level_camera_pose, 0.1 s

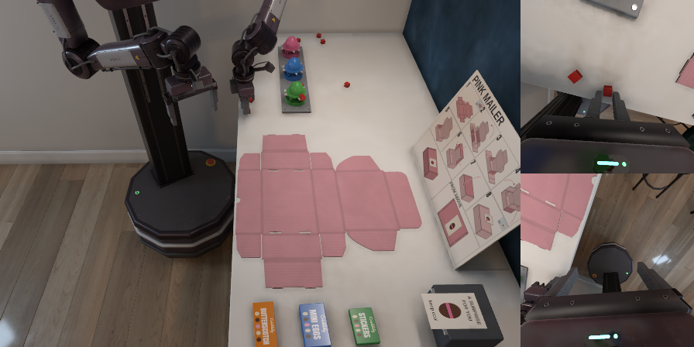R -185 713 845, 0 100 0, -86 0 -50, 110. L -57 876 1063, 0 100 0, 21 0 -98, 20. Base. Camera 1698, 0 75 66, 100 1 0
R454678461500600500414500450110 L486719516500600500521500402020 B500500500

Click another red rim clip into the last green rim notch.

L486719516500600500521500402000
